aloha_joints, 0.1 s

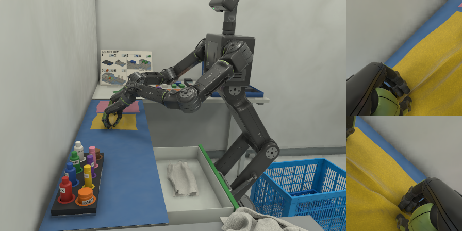R joints 44 23 -54 84 21 -66 44, 588 -109 813, 5 1 -100, 100 9 5, 10, tips 16 38 121, 21 61 124, 4 65 124, -13 65 122, -28 67 109. L joints 52 21 -63 77 27 -61 43, 607 85 813, 4 0 -100, -98 17 -4, 6, tips 16 -41 120, 21 -61 123, 4 -65 123, -13 -63 122, -28 -66 109. Torso joints 431. Base. Camera 558 1432 1321, -18 -93 -32, -98 17 5
[0.903, 0.374, -1.092, 1.347, 0.475, -1.067, 0.752, 0.07, 0.016, -0.041, 0.120, 0.021, -0.061, 0.123, 0.004, -0.065, 0.123, -0.013, -0.063, 0.122, -0.028, -0.066, 0.109, 0.771, 0.406, -0.939, 1.474, 0.363, -1.160, 0.766, 0.10, 0.016, 0.038, 0.121, 0.021, 0.061, 0.124, 0.004, 0.065, 0.124, -0.013, 0.065, 0.122, -0.028, 0.067, 0.109, 0.431, 0.000, 0.000, 0.000]

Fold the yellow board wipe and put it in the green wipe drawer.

[0.902, 0.375, -1.093, 1.350, 0.474, -1.068, 0.753, 0.26, 0.015, -0.027, 0.124, 0.021, -0.069, 0.125, 0.004, -0.067, 0.126, -0.013, -0.067, 0.122, -0.028, -0.070, 0.109, 0.771, 0.405, -0.939, 1.469, 0.361, -1.152, 0.765, 0.13, 0.015, 0.033, 0.123, 0.021, 0.061, 0.125, 0.004, 0.063, 0.124, -0.013, 0.060, 0.122, -0.027, 0.062, 0.109, 0.431, 0.000, 0.000, 0.000]
